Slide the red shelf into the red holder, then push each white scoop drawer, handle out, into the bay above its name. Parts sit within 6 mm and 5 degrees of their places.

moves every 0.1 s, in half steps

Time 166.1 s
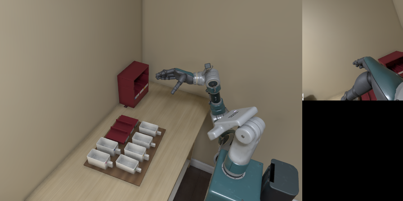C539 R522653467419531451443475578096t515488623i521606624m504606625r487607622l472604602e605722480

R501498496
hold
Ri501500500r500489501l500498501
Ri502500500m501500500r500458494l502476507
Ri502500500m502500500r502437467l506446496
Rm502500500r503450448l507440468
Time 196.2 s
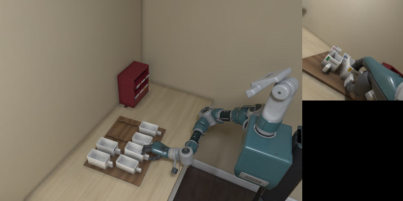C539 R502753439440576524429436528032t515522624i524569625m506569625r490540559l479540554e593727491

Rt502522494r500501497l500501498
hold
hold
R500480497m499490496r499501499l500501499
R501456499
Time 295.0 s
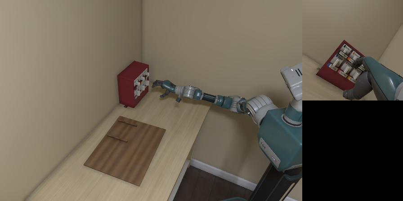C539 R521732558436569534439427532075t515502624i524591625m506593625r490540566l479539559e645729516

R570476462e569506480
R555484472503498503500
R538488481
R520494488
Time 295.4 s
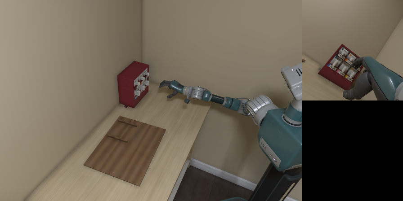C539 R531729553434567535440426530075t515502624i524591625m506592626r490540566l479539559e657730513

hold
hold
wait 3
R499500499
hold
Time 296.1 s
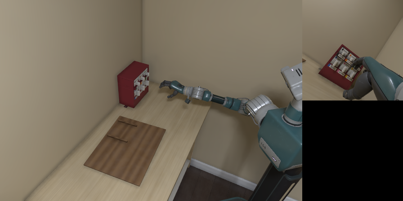C539 R531729552435567535440426531075t515502624i524591625m506592626r490540566l479539559e657730513

hold
hold
hold
hold
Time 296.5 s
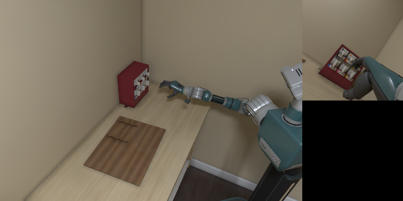C539 R531729552435567535440426530075t515502624i524591625m506592626r490540566l479539559e657730513

hold
hold
hold
hold
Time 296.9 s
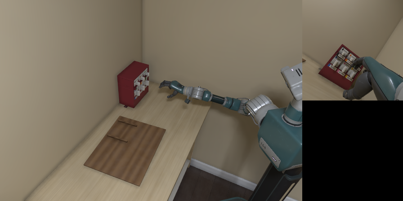C539 R531729552435567535440426530075t515502624i524591625m506592626r490540566l479539559e657730513

done
